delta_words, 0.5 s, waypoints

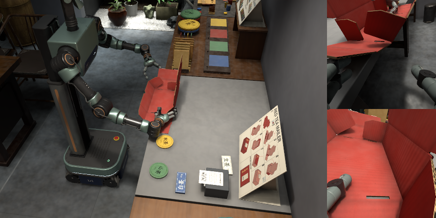R 13 1227 1360, 33 22 92, 92 -26 -27, 90, tips 0 -54 146, 12 53 147, -12 53 147. L -84 1218 1739, 30 35 -89, -94 27 -21, 90, tips 0 54 146, 12 -53 147, -12 -53 147. Base. Camera 2054, -1 67 75, 100 1 0

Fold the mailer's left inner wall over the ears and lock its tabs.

R left 3 down 19 tipnear 2 cw 1 tipright 3 open 7t500490498i500495500m500501500 L left 10 up 54 near 58 tipaway 2 cw 5 tipright 16 open 1t500500500i500500499m500500500 B500500500
